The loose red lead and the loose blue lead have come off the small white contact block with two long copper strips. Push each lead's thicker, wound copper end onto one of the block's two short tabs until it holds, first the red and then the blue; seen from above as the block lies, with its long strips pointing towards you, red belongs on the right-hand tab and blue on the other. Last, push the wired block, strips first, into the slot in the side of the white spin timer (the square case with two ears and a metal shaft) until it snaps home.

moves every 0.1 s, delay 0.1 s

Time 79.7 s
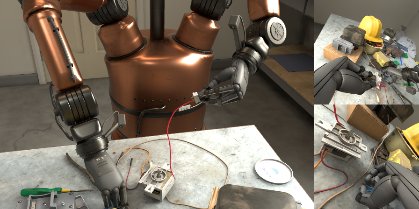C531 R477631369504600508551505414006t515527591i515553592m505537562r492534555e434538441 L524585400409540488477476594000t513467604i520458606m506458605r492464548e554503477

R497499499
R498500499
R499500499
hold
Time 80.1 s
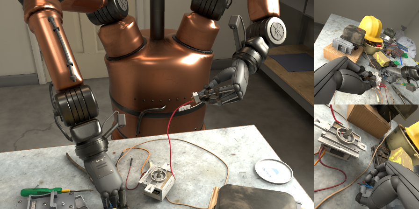C531 R476631369502600510550507414006t515527591i515553592m505537562r492534555e434538441 L524585400409540488477476594000t513467604i520458606m506458605r492464548e554503477

hold
R500497501i500499499
R500494500t500503498i500497498m500500499r500500499
R501494498t500500499i500499500m500500501r500500501
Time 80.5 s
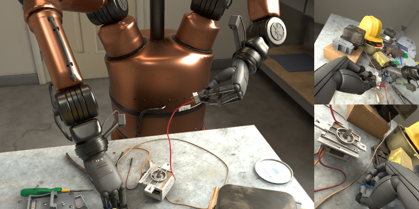C531 R476631369502600510550507414005t515527591i515553592m505537562r492534555e434538441 L524585400409540488477476594000t513467604i520458606m506458605r492464548e554503477

R501496496t500502499i500498500m500500499r500500499
R502499497t500504499i500496499m500500498r500500498
R501501498i501495498
R501502499t500498501i500501500m500500501r500500501
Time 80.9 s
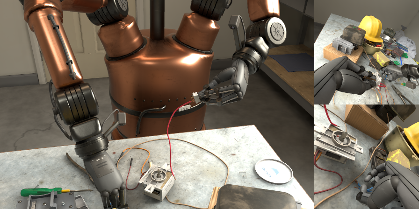C531 R476630367502600510550507414001t515530589i515550591m505537561r492534554e434538441 L524585400409540488477476594000t513467604i520458606m506458605r492464548e554503477

R500503499t500498501i500502501
R500503500
R500502501
R500501501
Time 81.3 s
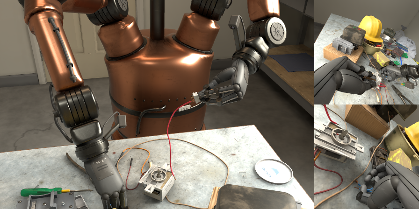C531 R476631367502600510550507414002t515528590i515551591m505537562r492534555e435539440 L524585400409540488477476594000t513467604i520458606m506458605r492464548e554503477

hold
R500500500
hold
hold
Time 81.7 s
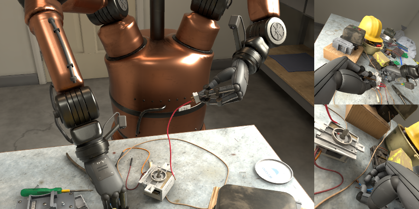C531 R476631367502600510550507414002t515529590i515551591m505537562r492534555e435539440 L524585400409540488477476594000t513467604i520458606m506458605r492464548e554503477

R500497500
R500494501
R502494503500502500500
R504497505500505500500
